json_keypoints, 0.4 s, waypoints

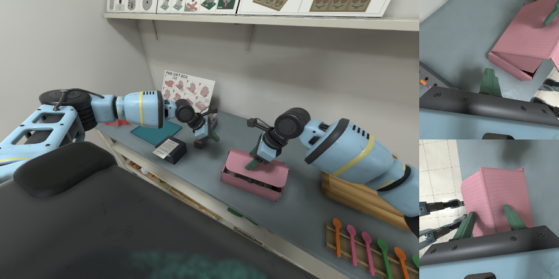R 460 53 174, -1 34 -94, 100 5 1, 63. L 525 227 155, 39 -49 -78, -88 -46 -15, 0. Base. Head 27 43. Camera 92 38 592, 65 34 -69, 46 -89 0
{"right": {"points": [460.9, 12.1, 286.5, 418.0, 50.9, 173.5, 501.1, 55.1, 174.0]}, "left": {"points": [478.9, 285.3, 249.0, 516.6, 222.3, 153.6, 534.1, 231.4, 156.6]}, "base": [0.0, 0.0, 0.000], "head": [0.479, 0.755]}

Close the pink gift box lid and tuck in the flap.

{"right": {"points": [461.4, 12.2, 286.0, 418.7, 51.1, 173.0, 501.4, 55.3, 173.5]}, "left": {"points": [545.9, 261.1, 254.3, 544.9, 205.4, 147.6, 564.8, 207.0, 148.4]}, "base": [0.0, -0.1, 0.000]}
